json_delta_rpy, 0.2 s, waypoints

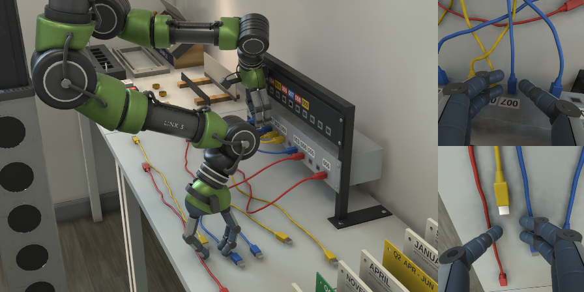R 223 -257 818, 4 -10 -99, 100 0 4, 22, tips 0 -20 145, 12 19 146, -12 18 147. L 481 82 920, 10 -18 -98, 8 98 -17, 19, tips 0 19 146, 12 -17 147, -12 -17 147. Base. Camera -114 -1194 1527, 32 84 -43, 93 -37 -3

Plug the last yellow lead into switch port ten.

{"right": {"position": {"x": -3.2, "y": 1.3, "z": -0.4}, "grip": 0.19, "thumb": {"thumb_x": 0.0, "thumb_y": -2.1, "thumb_z": 0.9}, "index": {"index_x": 0.0, "index_y": 0.0, "index_z": -0.1}, "middle": {"middle_x": 0.0, "middle_y": 0.6, "middle_z": 0.2}}, "left": {"position": {"x": -30.8, "y": 6.0, "z": 8.5}, "rotation": {"roll": -0.1, "pitch": 0.5, "yaw": 9.5}, "thumb": {"thumb_x": 0.0, "thumb_y": -0.1, "thumb_z": -0.3}, "index": {"index_x": 0.0, "index_y": 0.0, "index_z": 0.1}, "middle": {"middle_x": 0.0, "middle_y": 0.1, "middle_z": 0.1}}, "base": {"forward": 0.1, "left": 0.0, "turn_left": 0.0}}
